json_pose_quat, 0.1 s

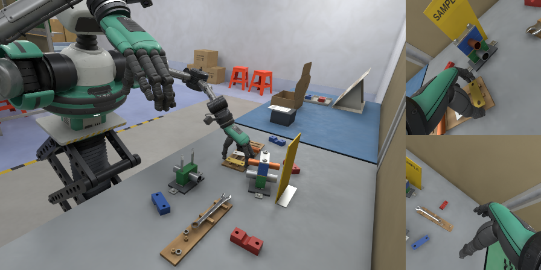R 556 -175 359, 0 0 -100, 100 0 0, 96, tips 15 -12 123, 21 106 124, 4 106 125, -13 107 122, -28 104 102. L 560 256 25, 0 0 -100, -100 -9 0, 77, tips 15 0 124, 24 -92 125, 6 -93 125, -10 -40 66, -21 -39 60. Base. Camera 889 -473 483, -51 76 -42, 81 58 6
{"right": {"position": [0.556, -0.175, 0.359], "rotation": [0.001, -0.707, -0.707, 0.001], "gripper": 0.096, "thumb": [0.015, -0.012, 0.123], "index": [0.021, 0.106, 0.124], "middle": [0.004, 0.106, 0.125], "ring": [-0.013, 0.107, 0.122], "little": [-0.028, 0.104, 0.102]}, "left": {"position": [0.560, 0.256, 0.025], "rotation": [0.000, -0.738, 0.675, -0.001], "gripper": 0.077, "thumb": [0.015, 0.000, 0.124], "index": [0.024, -0.092, 0.125], "middle": [0.006, -0.093, 0.125], "ring": [-0.010, -0.040, 0.066], "little": [-0.021, -0.039, 0.060]}, "base": [0.000, 0.000, 0.000]}

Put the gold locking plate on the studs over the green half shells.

{"right": {"position": [0.556, -0.175, 0.360]}, "left": {"gripper": 0.069, "thumb": [0.015, -0.005, 0.124], "index": [0.024, -0.087, 0.125], "middle": [0.006, -0.088, 0.125], "ring": [-0.010, -0.040, 0.065]}}
